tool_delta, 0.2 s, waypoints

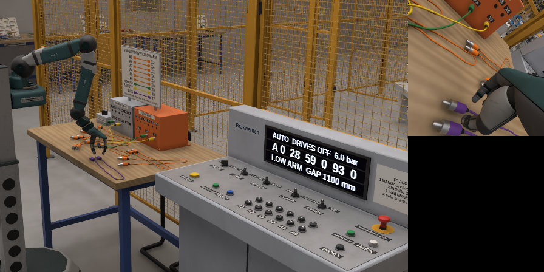R -542 926 2832, -3 99 -15, 96 7 27, 17, tips 15 24 124, 15 69 126, 6 43 74. Base. Camera 1824, 0 28 96, 100 -2 0

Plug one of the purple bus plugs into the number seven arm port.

R513505521499495490499t500499500i500500500m500500500 B500500500
